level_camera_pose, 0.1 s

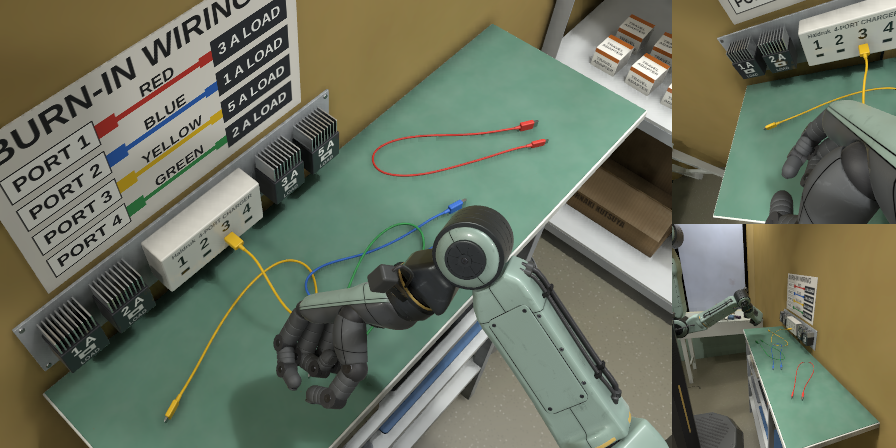R -34 793 308, -37 58 -73, -62 43 65, 6, tips 22 38 129, 24 74 131, 8 52 89, -13 48 80. Base. Camera 928, 0 82 57, 100 0 0
R491698327463558427438543565006t500500500i500500500m500500500r500500500 B500500500

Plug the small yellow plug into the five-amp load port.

R485701329468565431430533563006m500500501r500500501
